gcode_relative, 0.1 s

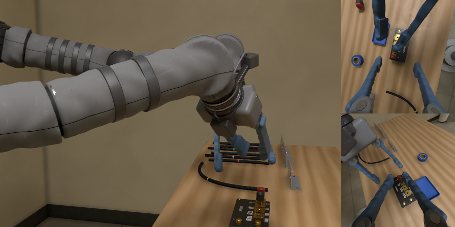R 740 39 170, 33 67 -66, 90 -44 1, 28. L 726 105 125, 19 -31 -93, -98 4 -22, 97. Camera 709 -687 342, -18 97 -14, 98 18 0

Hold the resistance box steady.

T1 G91 G1 X2.5 Y1.9 Z-8.9
T2 G91 G1 X1.8 Y-1.3 Z-7.6 A0.1 B0.3 C-0.2 S97.0
